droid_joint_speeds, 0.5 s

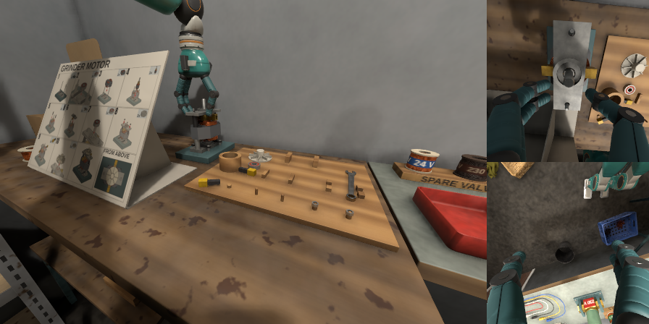R joints 79 111 -53 131 113 -88 -47, 304 -357 194, 0 0 -100, 0 100 0, 126, tips 0 -75 146, 12 74 147, -12 74 147. L joints 116 95 -114 86 -71 77 -61, 452 521 142, 2 3 -100, 36 -93 -2, 53, tips 0 35 145, 12 -34 146, -12 -35 146. Torso joints 469. Base. Head 44 23. Camera 174 65 195, 66 65 -38, 70 -71 0

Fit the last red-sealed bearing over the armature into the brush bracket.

[0.00, 0.00, 0.00, 0.00, 0.00, 0.00, 0.00, 0.00, 0.000, 0.000, 0.000, 0.000, 0.000, 0.000, 0.000, 0.000, 0.000, 0.07, 0.02, 0.06, -0.03, 0.00, 0.13, -0.01, 0.58, 0.000, 0.000, 0.000, 0.000, 0.000, 0.000, 0.000, 0.000, 0.000, 0.000, 0.000, 0.000, 0.000, 0.00, 0.00]
